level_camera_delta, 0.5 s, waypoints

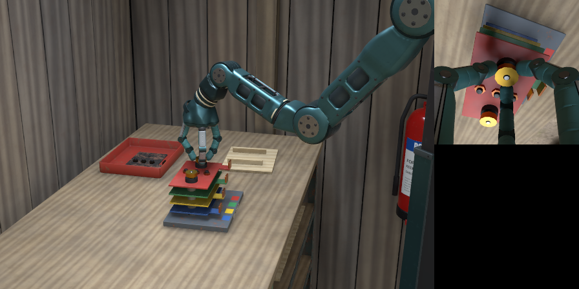R -45 572 1482, -1 100 0, 91 1 -41, 27, tips 0 -22 151, 19 11 151, -19 11 152. Base. Camera 1555, 0 34 94, 100 0 0

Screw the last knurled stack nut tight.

R502475498500499500536t500478501i519511500m484509501 B500500500
